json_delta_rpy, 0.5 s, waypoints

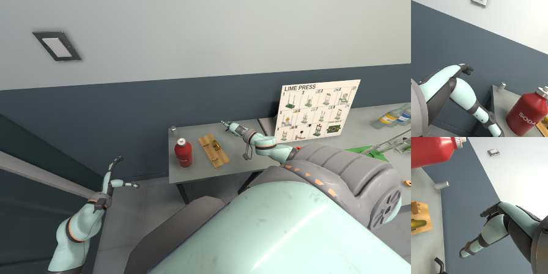R 348 -400 159, 67 -26 -70, 73 40 55, 58, tips 13 -9 104, 13 86 105, 5 37 62. L 401 49 161, 10 -92 -38, -99 -9 -6, 81, tips 13 31 89, 18 -110 90, 3 -110 91. Base. Head -36 52. Camera 76 -45 668, 46 -37 -81, -59 -81 3

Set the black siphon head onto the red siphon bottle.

{"right": {"position": {"x": 28.2, "y": -81.8, "z": -26.2}, "rotation": {"roll": 13.7, "pitch": 22.1, "yaw": -20.6}, "thumb": {"thumb_x": 0.1, "thumb_y": 0.4, "thumb_z": 0.0}, "index": {"index_x": 0.0, "index_y": 1.7, "index_z": -0.1}, "middle": {"middle_x": 0.0, "middle_y": 0.0, "middle_z": 0.1}}, "left": {"position": {"x": -3.8, "y": -91.6, "z": -27.1}, "rotation": {"roll": -4.3, "pitch": 1.8, "yaw": -3.7}, "thumb": {"thumb_x": 0.2, "thumb_y": 0.1, "thumb_z": -0.1}, "index": {"index_x": -0.1, "index_y": -0.1, "index_z": -0.2}, "middle": {"middle_x": 0.1, "middle_y": 0.1, "middle_z": -0.1}}, "base": {"forward": 0.1, "left": 0.1, "turn_left": 0.0}, "head": {"pan": 0.1, "tilt": 0.0}}
